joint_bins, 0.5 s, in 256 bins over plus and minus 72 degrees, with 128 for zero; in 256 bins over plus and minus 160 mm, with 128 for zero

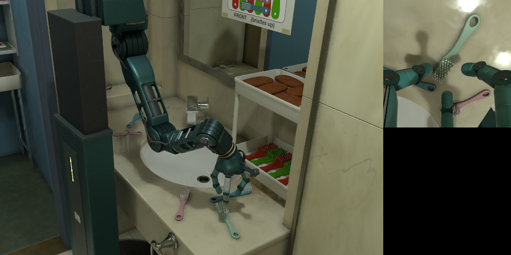R joints 89 28 95 38 -103 127, 154 -454 95, 0 0 -100, -93 35 0, 49, tips 0 -33 153, 28 16 152, -29 17 152. Torso joints 664. Base. Camera -636 -1215 855, 57 69 -43, 78 -63 3

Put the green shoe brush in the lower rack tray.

128 115 130 126 138 122 93 128 127 128 129 129 128 127 128 128 128 128 128 128
